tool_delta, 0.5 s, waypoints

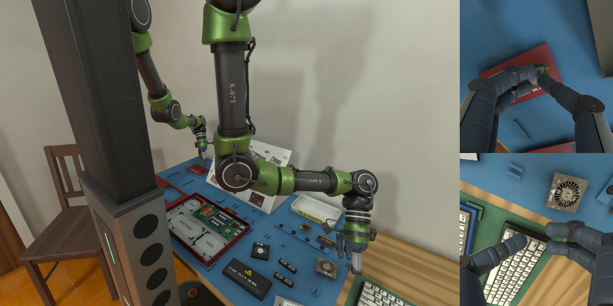R 333 546 433, 0 100 0, 20 0 98, 19, tips 0 -19 130, 12 17 131, -12 17 130. L -161 582 1163, 1 100 4, 31 3 -95, 3, tips 0 10 144, 12 -9 144, -12 -12 147. Base. Camera 652, 0 41 91, 100 0 0

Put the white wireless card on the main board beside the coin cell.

R500500500500500500501t500500500i500500500m500500500 L471510500500500580497t500496498i500500500m500505498
